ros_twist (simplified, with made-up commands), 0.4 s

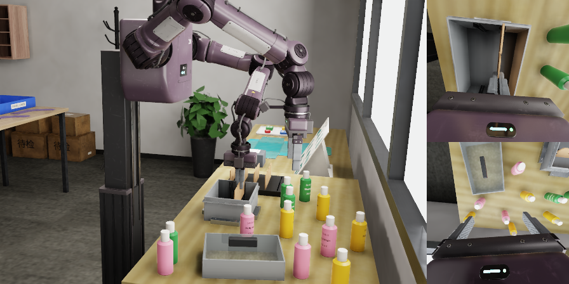R 542 -300 294, 0 0 -100, -19 98 0, 110. L 339 2 106, 0 3 -100, 100 2 0, 2. Base. Camera 621 -1544 624, -23 95 -23, 97 24 2

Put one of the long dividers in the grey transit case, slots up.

right_twist: {linear: {x: 0.000, y: 0.000, z: 0.000}, angular: {x: 0.00, y: 0.00, z: 0.00}}
right_gripper: {position: 0.110}
left_twist: {linear: {x: 0.000, y: -0.001, z: -0.072}, angular: {x: -0.02, y: 0.00, z: 0.00}}
left_gripper: {position: 0.030}
cmd_vel: {linear: {x: 0.000, y: 0.000}, angular: {z: 0.000}}
